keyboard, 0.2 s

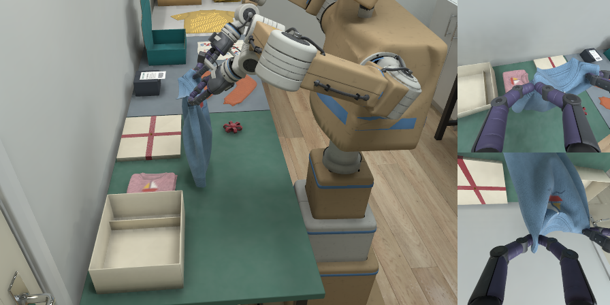R -108 544 1121, -67 65 -36, 27 -24 -93, 1, tips 0 -6 145, 0 11 146. L -108 545 979, -69 65 33, 23 -23 95, 0, tips 0 9 144, 0 -6 144. Base. Camera 1694, -1 60 80, 100 1 0

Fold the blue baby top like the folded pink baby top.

R> a18 f1 w1 j1 x1 L> a17 w1 j1
